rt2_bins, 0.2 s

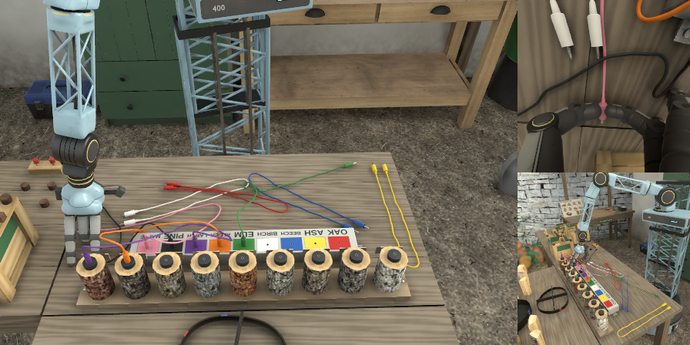R 541 -527 805, 6 -15 -99, 99 -13 8, 3, tips 0 -16 157, 30 110 168, 0 11 160, -30 101 174. Camera 1418 -291 1751, -70 19 -69, 28 96 -1

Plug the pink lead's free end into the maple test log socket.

0 128 128 128 128 128 128 255 128 128 128 128 128 128 128 128 128 128 128 128
